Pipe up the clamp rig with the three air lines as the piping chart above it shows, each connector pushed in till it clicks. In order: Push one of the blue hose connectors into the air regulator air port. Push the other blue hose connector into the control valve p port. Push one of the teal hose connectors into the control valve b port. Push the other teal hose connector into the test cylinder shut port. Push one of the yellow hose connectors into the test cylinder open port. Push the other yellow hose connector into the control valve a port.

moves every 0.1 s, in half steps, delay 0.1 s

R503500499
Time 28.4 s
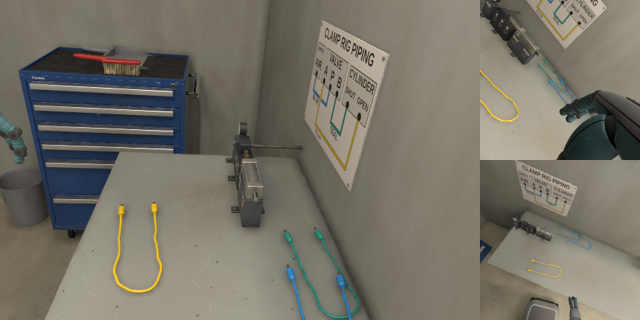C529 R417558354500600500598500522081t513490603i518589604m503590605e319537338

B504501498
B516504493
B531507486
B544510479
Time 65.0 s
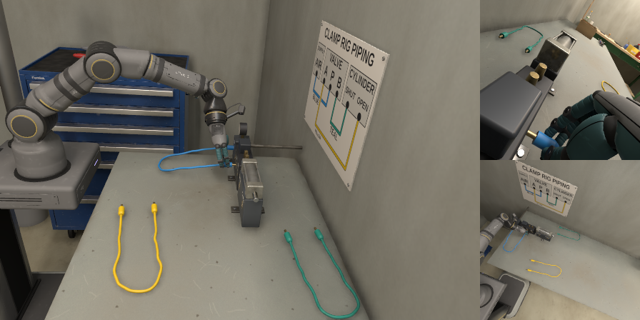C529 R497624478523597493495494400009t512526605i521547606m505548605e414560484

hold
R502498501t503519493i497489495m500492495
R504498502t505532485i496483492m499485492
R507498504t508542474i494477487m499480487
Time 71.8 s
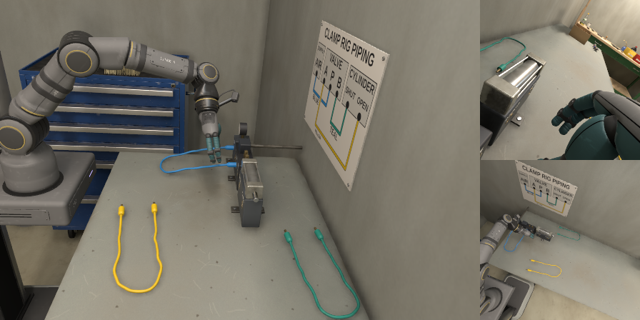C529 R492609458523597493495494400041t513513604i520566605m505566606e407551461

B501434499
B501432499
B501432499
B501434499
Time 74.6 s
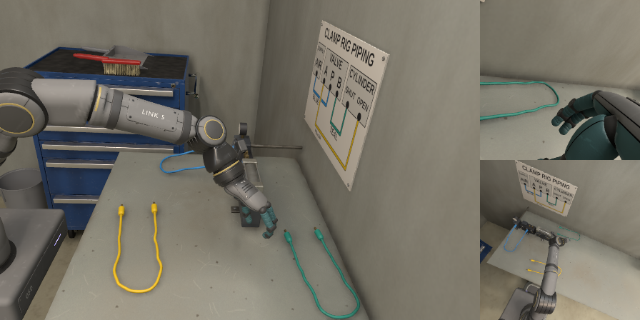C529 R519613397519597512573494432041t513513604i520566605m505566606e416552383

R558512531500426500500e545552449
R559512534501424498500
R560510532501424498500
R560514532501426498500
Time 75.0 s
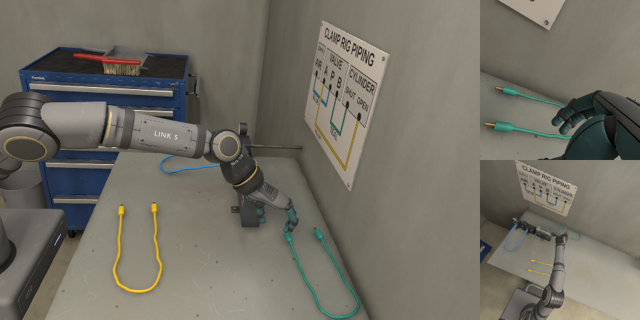C529 R528616403511598518595495470041t513513604i520566605m505566606e423560376

R554526531501434498500
R546540529501442498500
R529548522501462498500
R514544512
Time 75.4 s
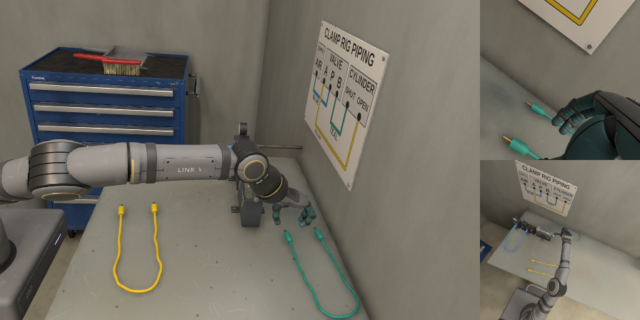C529 R537619409503598521599494510041t513513604i520566605m505566606e434577375

R504528505
hold
hold
hold
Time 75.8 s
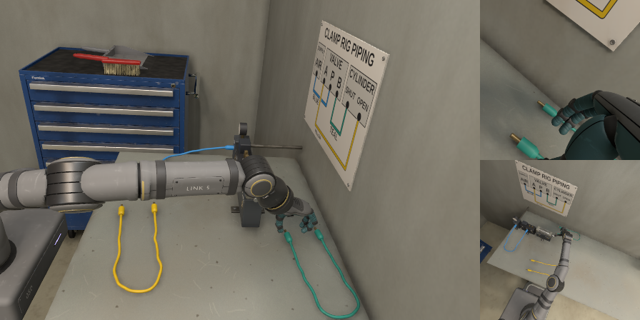C529 R539626411502598522598494518041t513513604i520566605m505566606e436584377

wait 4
R500498500
hold
hold
hold
R498514504500502500500t500506500i500495500m500494500
R498528508500504500500
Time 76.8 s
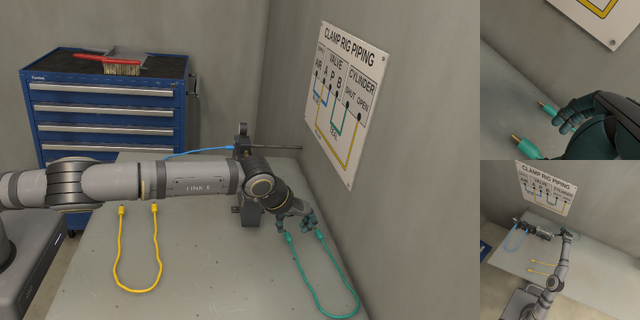C529 R539625411502598522598494518041t513513604i520566605m505566606e436584377

R499540511500506500500i500495500m500494500
R499542511t500504500i500494500m500494500
R500536509t500504500i500494500m500494500
R499526506t500504500i500494500m500494500
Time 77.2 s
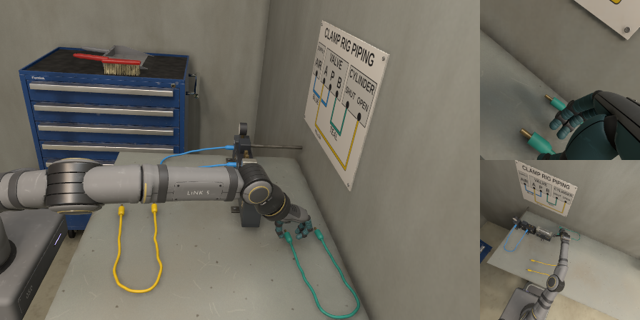C529 R539632413503598521599494516027t513519604i520559606m505558606e436584377

R501516503t500504500i500494500m500494500
R500510500t500504500i500494500m500494500
Rt500504500i500494500m500494500
Rt500504500i500494500m500494500
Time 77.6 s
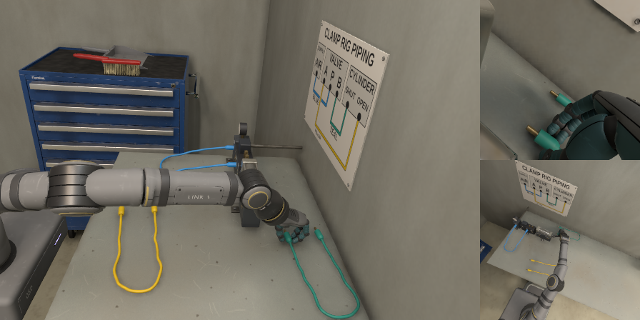C529 R539635413503598522599494516015t513523605i520552606m505550606e437585377

Rt500505500i500494500m500494500
Rt499500500i499495500m500499499
Rt500506498i499497498m500496497
Rt501512496i498496497m500495496
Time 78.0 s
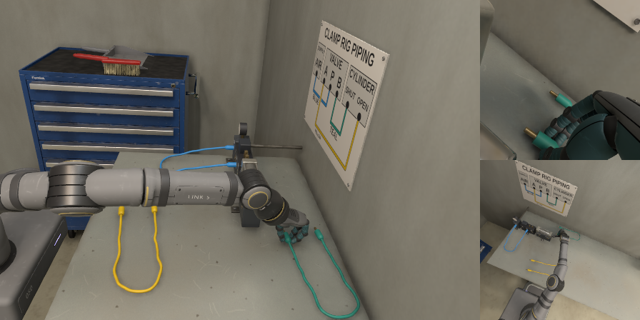C529 R539635413503598521599494515011t513524605i521547606m505548606e437585377

Rt502516495i498494497m499493497
hold
hold
R501490494t501514496
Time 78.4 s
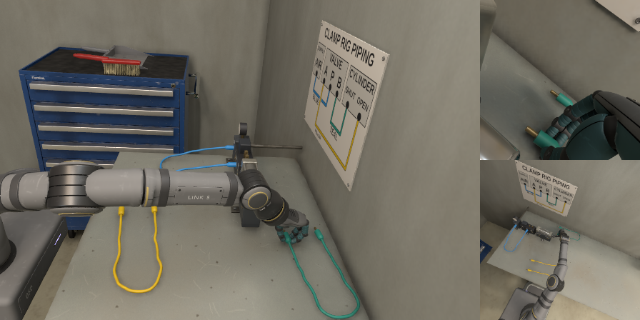C529 R539635413503598522599494516009t513526604i520548606m505547605e437585377

R499480486
R493460471500502500500
R480448457500504500500
R457444449500508500500
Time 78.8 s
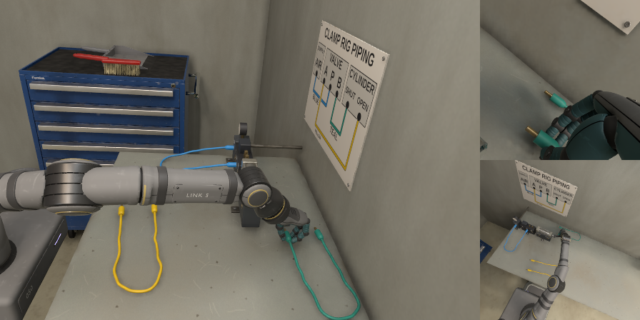C529 R539631411503598521599494515009t513526604i520548606m504547606e436584376

R432452445502512501500e440408429
R412460448502518501500e423396436
R399466450499524502500
R393468458499530502500
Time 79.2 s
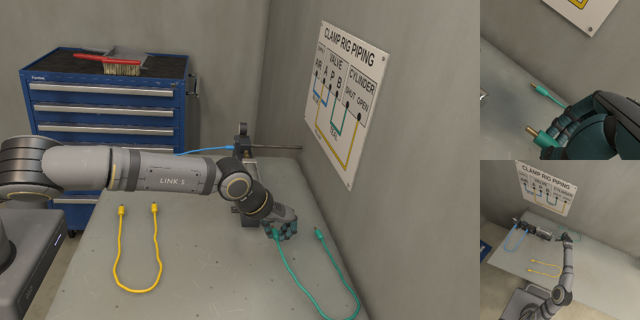C529 R527623402505597522600493507009t513526604i520548606m504547606e427569365

R390470464499538502500
R389470470501548503500
R386470475501556503500
R386470480499562502500
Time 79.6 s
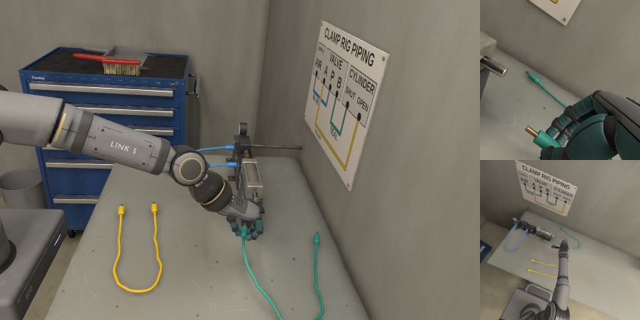C529 R509618395509598520598494484009t513526604i520548606m504547606e410550367

R387470482500564500500
R390468484500564500500
R397470485500560500500
R417476489499548502500
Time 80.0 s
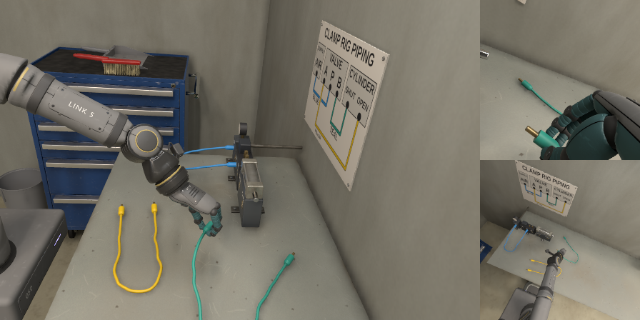C529 R490613392516598515586494449009t513526604i520548606m504547606e390538382

R440482493499536502500
R467490498
R485494499499510502500
hold
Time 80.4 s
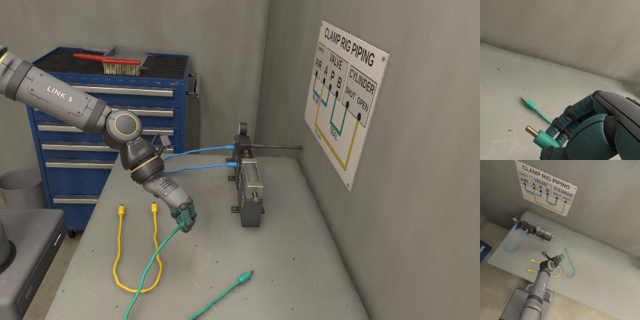C529 R480611391518598512574494433009t513526604i520548606m504547606e379536388

hold
R502500501
hold
hold
B500503500
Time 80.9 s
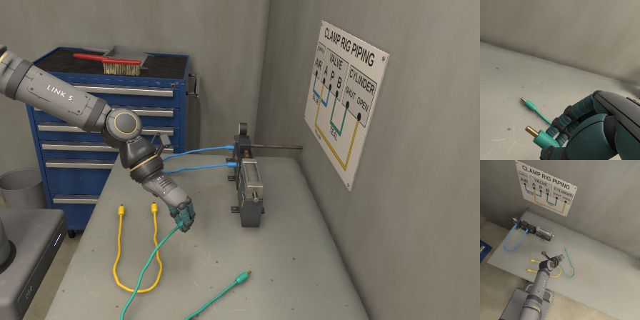C529 R479611391518598511574494432009t513526604i520548606m504547606e379536388

B500511500
B499523500
B499535500
B499546500
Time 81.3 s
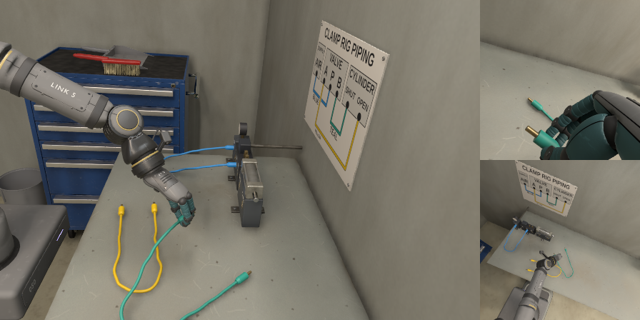C529 R479611397518598511574494433009t513526604i520548606m504547606e378536392

Rt500513496 B499554500
B498560500
B498563500
B498565500
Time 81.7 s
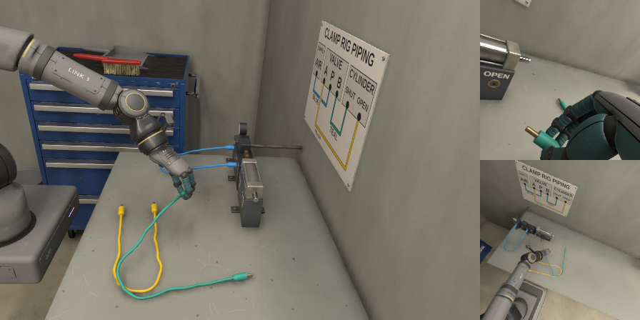C529 R476611417518598511574494433009t512526604i520548606m504547606e376536415

B498564500
B498560500
B499553500
B499545500
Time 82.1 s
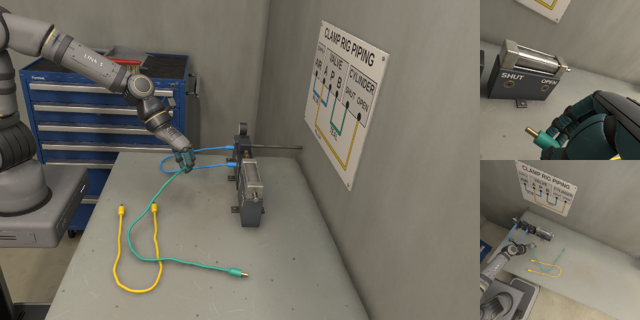C529 R473610448518598511574494433009t512526604i520548606m504547606e373536442

B499535500
B499524500
B500512500
hold
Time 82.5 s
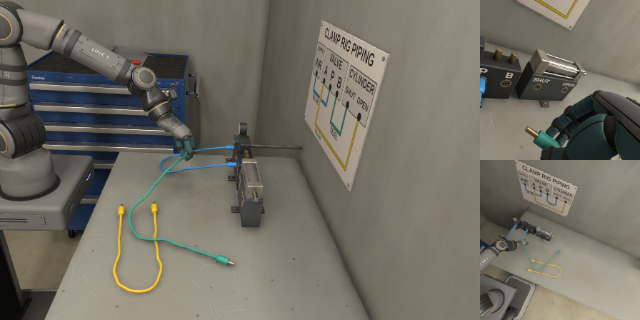C529 R471611462518598511574494433009t512526604i520548606m504547606e371536458

hold
hold
hold
hold
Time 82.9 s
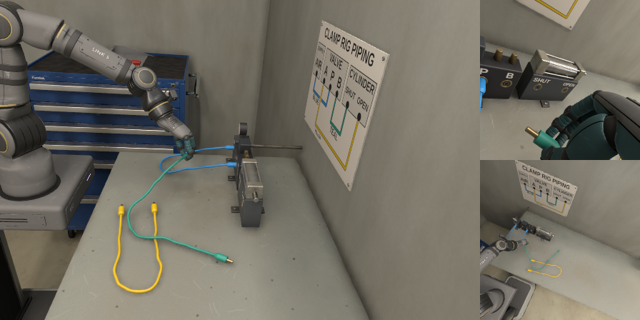C529 R471611461518598511574494433009t512526604i520548606m504547606e371536459

hold
R502500501500510500500
R504500505500522500500
R506502510499542502500
R509504514499556502500
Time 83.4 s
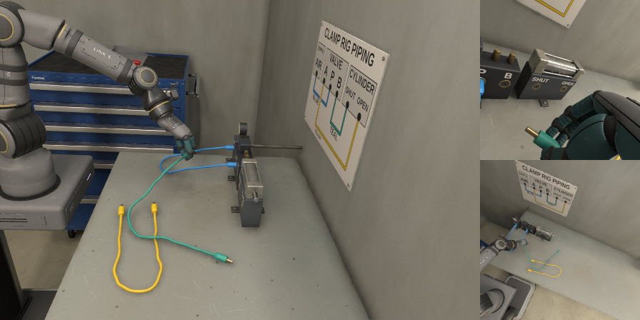C529 R471611462518598511572494430009t512526604i520548606m504547606e372536458

R512504516499566502500
R516504517497568501500
R518508517497570501500
R525516518497568501500
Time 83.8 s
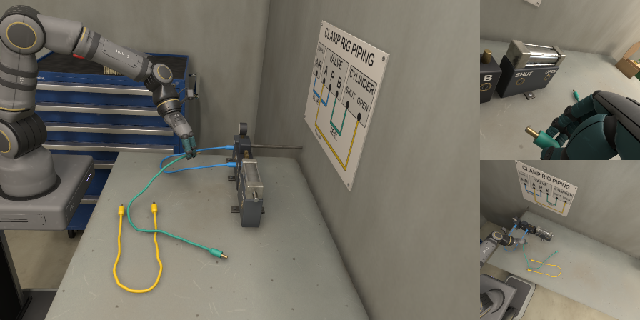C529 R473611464520598503541494409009t512526604i520548606m504548606e384539455

R539530512499554502500
R554544506499536502500
R563552502500520500500
R561552501500512500500
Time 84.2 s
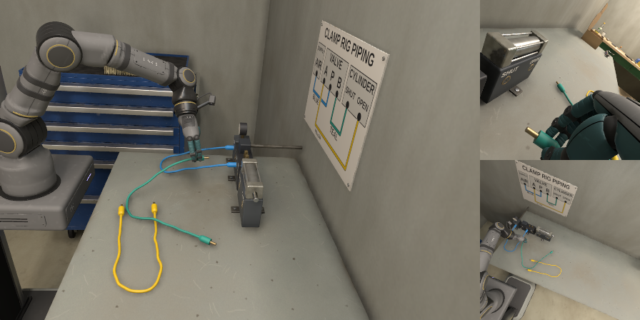C529 R479615467519598496508494401009t512526604i520548606m504548606e402547456

R550542500500508500500
R537530499t502513496
R522516498
hold
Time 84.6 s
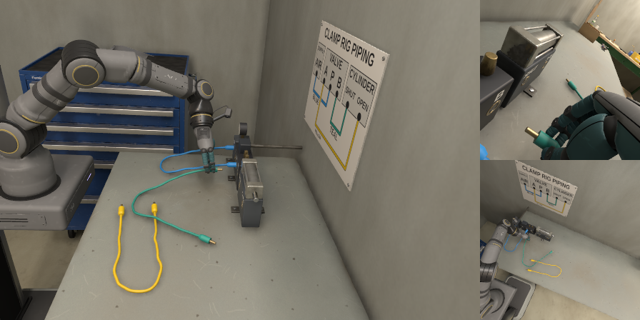C529 R489623467518598494502494400009t512526604i520548606m504548606e412555458

hold
hold
R513500500501502498500
R527500501
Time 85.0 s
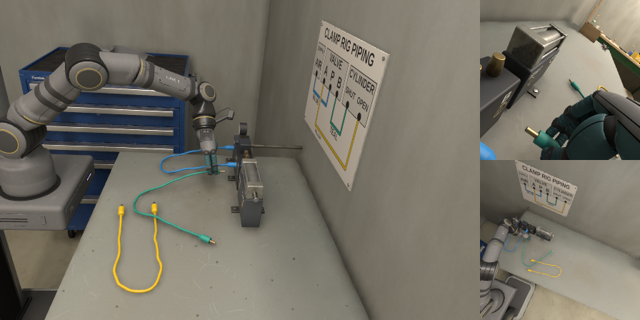C529 R490624467518598494502494400009t512526604i520548606m504547606e413556458

R538502502
R540500501498502499500
R536500501
R529500502
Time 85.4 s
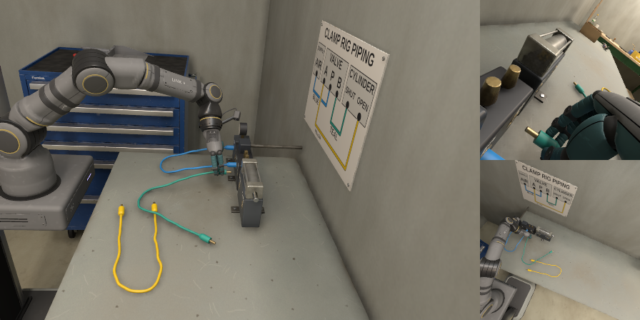C529 R495624467519598494501494400009t512526604i520548606m504547606e417561460

R520500501
R513500500
hold
hold
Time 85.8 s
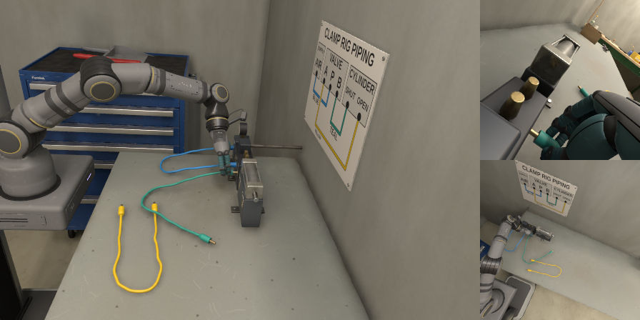C529 R499625468519598494500493400009t512526604i520548606m504547606e419564462

hold
R503498499t503518494i499491496m500491495
R504498502t505530486i497484493m500484491
R508498502t507541475i495479488m499479486
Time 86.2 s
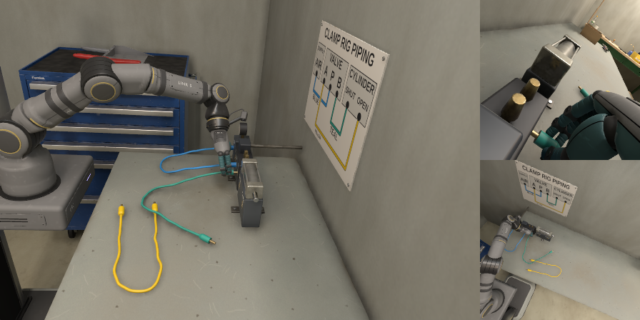C529 R499625468519598494500493400009t512526604i520547605m505547606e419564462

R510500503i495479489
R512500502t507541474i495478488m500478486
R513502505i494478488
R517502507t508541474i494477488m498477485
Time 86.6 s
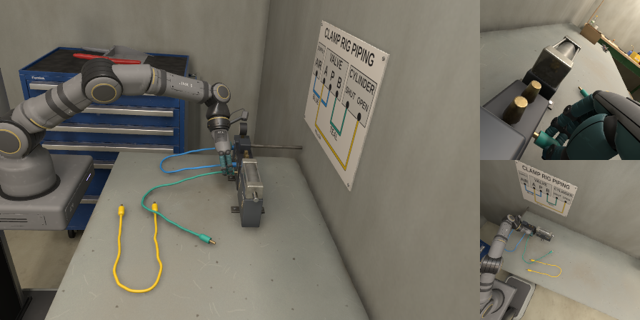C529 R500624468519598493500493400007t511528604i520547605m505547606e420566462

R517502507
R516502509
R518502509
R521502511
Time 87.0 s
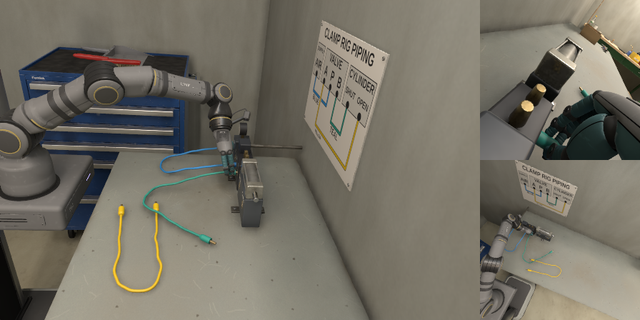C529 R501624468519598493500493400007t511528604i521547605m505548606e421567463

R523504512
R525504513
R526506514
hold
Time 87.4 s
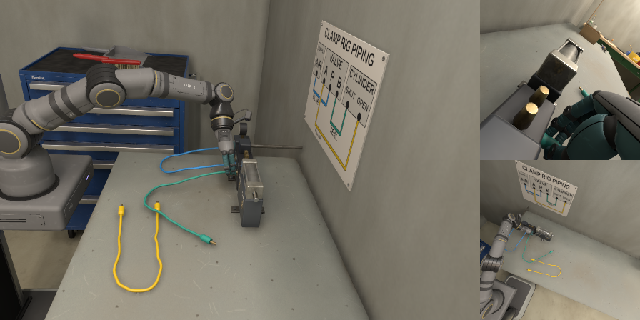C529 R502624468518598493499493400007t510529604i521547606m505548606e422570464

R513516509t509531480i495481490
Rt505517489i496487493m497479487
R509518514504498502500t504510494i497489495m498480489
Rt504506497i498492496m498482490
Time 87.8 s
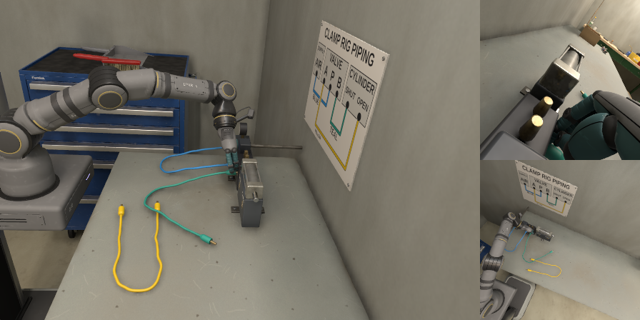C529 R504623468520598492499492400000t512548596i519540603m506548606e423571465

Rt503502500i498494497m498485492
Rt501498502i499496499m500489494
Rt500494504i499499500m499492496
Rt498487505i501502502m498495498
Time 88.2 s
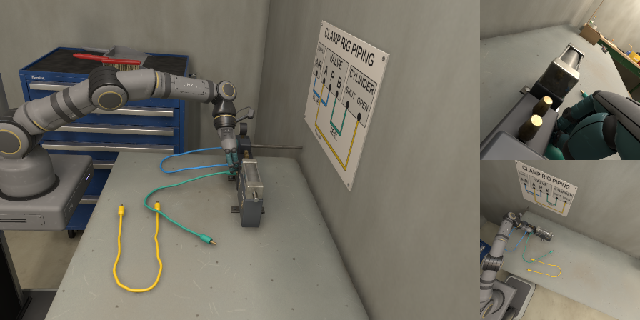C529 R504623468519598493499493400000t514546597i519540603m507546606e423571465

Rt499486504i501503501m498495497
R506514506t500486504i502504502m499496498
R503506499t500486503i502510502m500502498
R500502496t501487502i503515503m500507499
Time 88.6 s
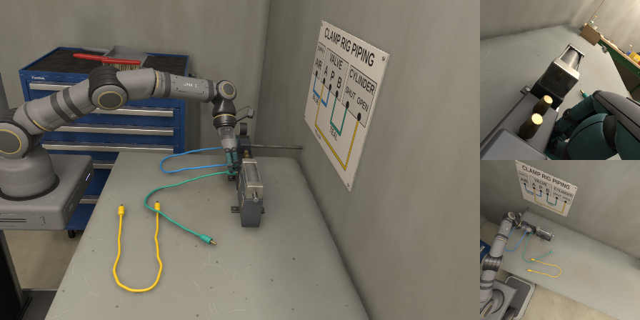C529 R504622469519598493499493400000t511535601i519541605m505548607e423571465

Rt500490501i503516502m500508499
R497504494499498497500i502515501m500508500e496490486
R487508495497494496500t501497501i500512499m500504500e489478483
R477514497496492495500t501499501i499509498e484468480
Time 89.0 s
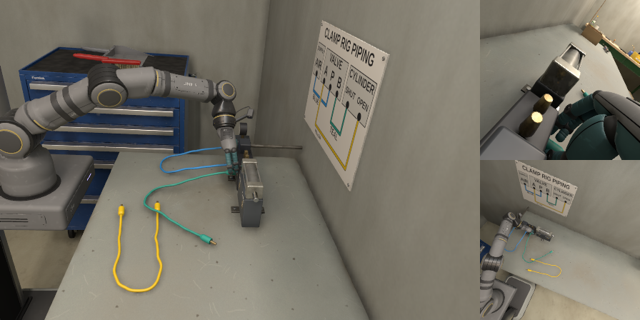C529 R504623469519598494500494400017t511523603i521551606m505554606e422569464

R469516499496490495500t501500501i498502499
R473512499496492495500i499497500
R485508499
Ri500497500
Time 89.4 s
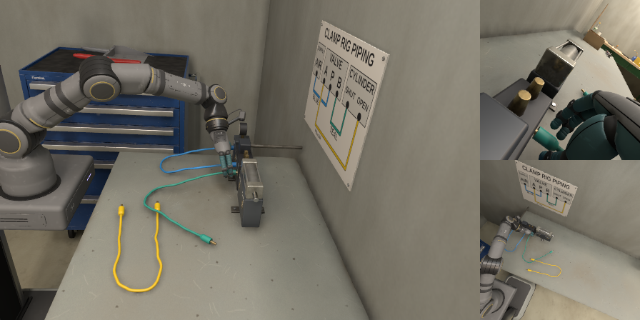C529 R499625468522597492505491401024t512521604i520560605m505557606e419563461

hold
hold
Rt500503500i500497500m500496500
Rt500505500i500496500m500494500
Ri500496500
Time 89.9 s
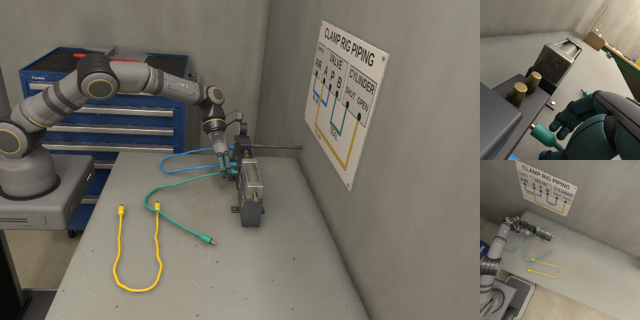C529 R499626468523597492506490401022t512522604i520556605m505556606e418562460

Rt500505500i500496500m500494499
Rt500504500i500496500m500494499
Rt500504500i500496500m500495500
Rt501500500i500501500m500495500
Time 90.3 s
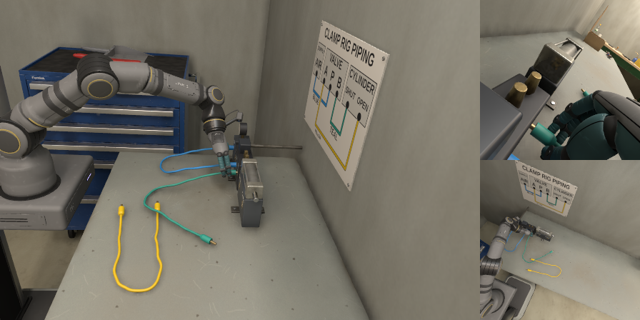C529 R499626468523597492506490401011t512527605i520552605m505550605e418562460

Ri500501500m500495500
Rm500494500
Rt500501500m500494500
R500500500t500503499i500499500m500498499
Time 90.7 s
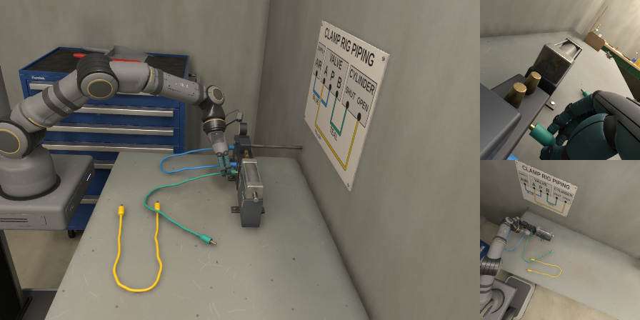C529 R499626468523597492506490401010t513526605i520552605m506545606e418562460

Rt501518494i499492497m499492495
Rt503531486i498485494m498486490
Rt504533484i497485494m498484490
Rt504526488i498489496m498487492
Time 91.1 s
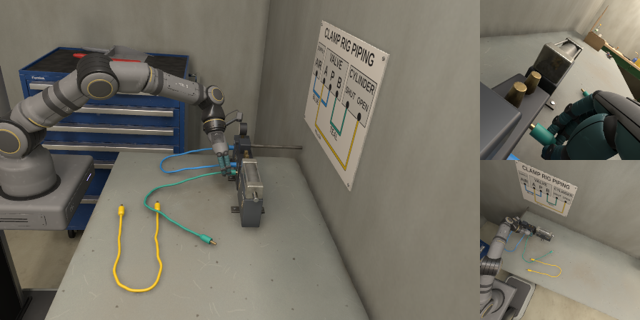C529 R499626468523597492506490401005t512529604i520549605m506544605e418562460

Rt503522491i498491497m499488494
Rt503519493i499492497m499490495
Rt503523490i498490496m499488493
Rt504526488i498488495m499486492
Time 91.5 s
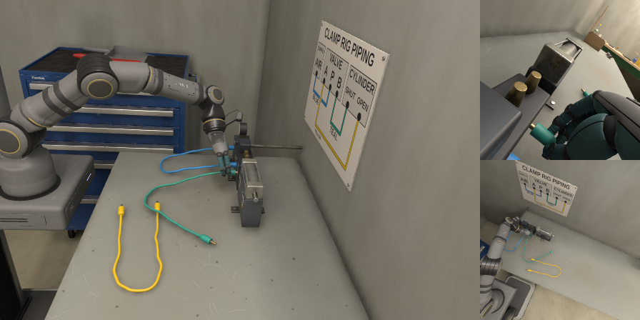C529 R499626468523597492506490401005t512529604i520550605m505544606e418562460

Rt503519493i499492497m501489495
R501498498t503517494m501490495
R507498499t503519492m499489494
R511498501t503523490i498490496m499487493
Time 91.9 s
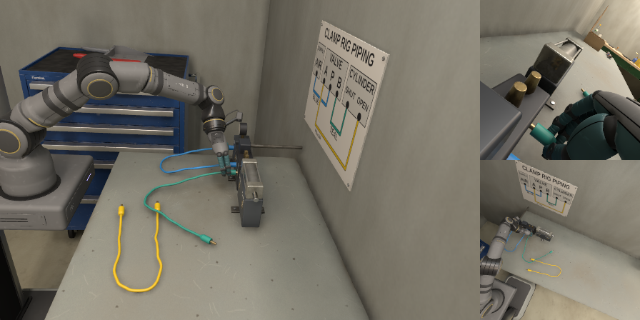C529 R499626468523597492506490401005t512529604i520549605m505544606e418562460

R513498500t503520492i499492497m500489494
R515498501t504523490i499490496m501488493
R518498501t505527488i499488495m501486492
R520498501t506530486i498486495m502485491
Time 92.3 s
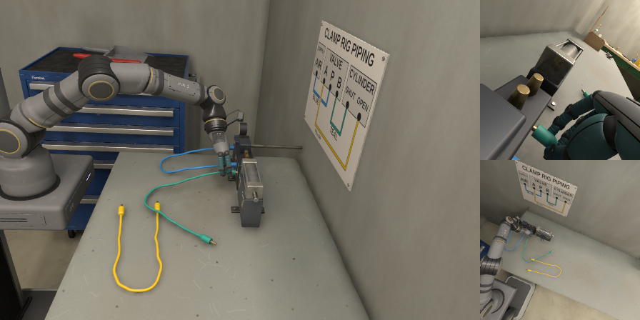C529 R499625468522597492506490401005t510529604i520549605m502544605e419564461

R524498502t507533483i497485494m499483490
R526498503t508535480i497484493m498482489
hold
R523500503
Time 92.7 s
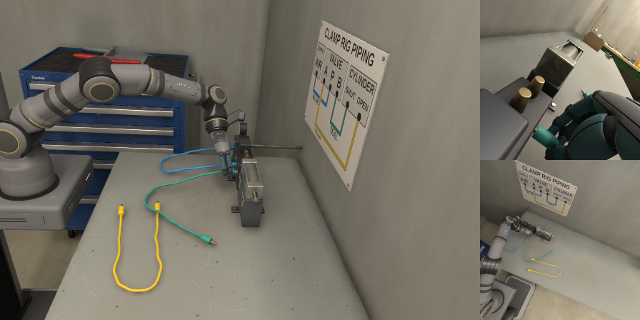C529 R500625468522597491505490401004t508530604i519549605m505544605e420565462

Rt510535481m498480488
hold
hold
hold
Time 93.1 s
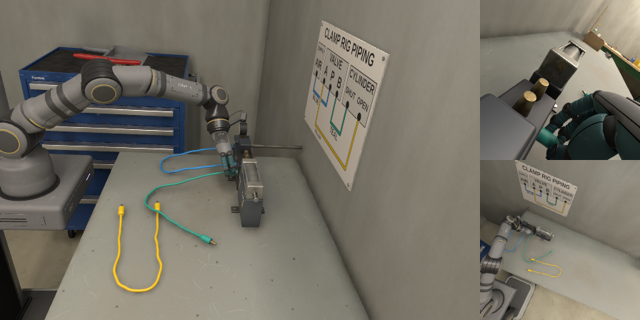C529 R501625468522597491505490401003t508530604i523548605m505544606e420566462

hold
hold
hold
hold
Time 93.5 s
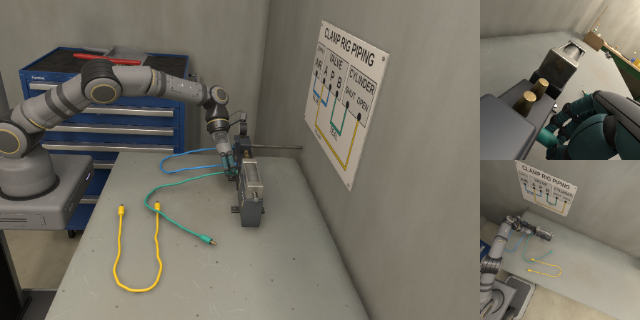C529 R501625468522597491505490401003t508530604i523548605m505544606e420566462

hold
hold
hold
hold
hold
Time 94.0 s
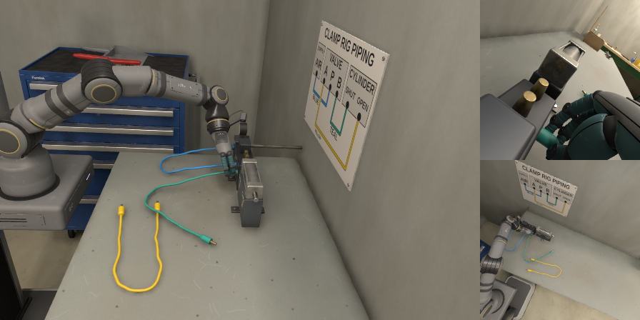C529 R501625468522597491505490401003t508530604i523548605m505544606e420566462

R512498504
R506498501
R503498499
R498500499
R498500499
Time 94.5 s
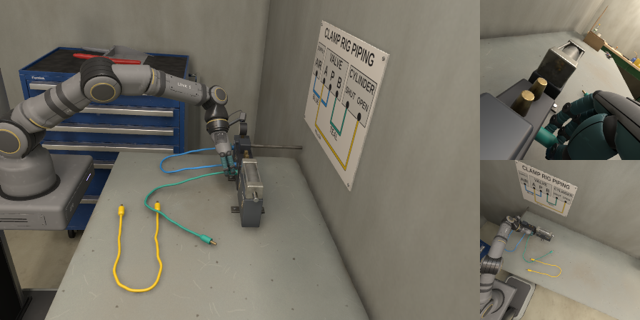C529 R501625468523597492505490401003t508530604i523548605m506543606e420565462

R498500499
R498498499
hold
hold
Ri493484493
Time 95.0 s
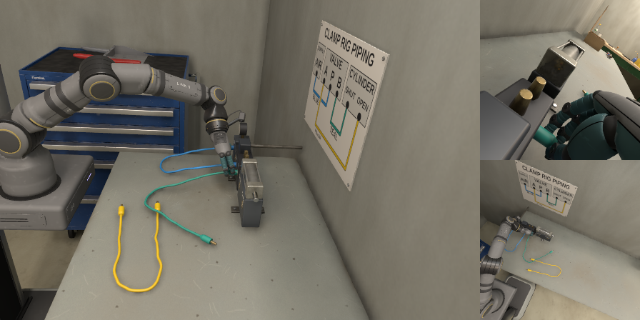C529 R500626468523597492505490401003t509530604i523548605m506543606e419564461

Rt507527487i494489495m498488492
Rt505508497i498499499m500502498
R499498497t504493500i501507500m500512499
Rt503491501i502508501m499513500
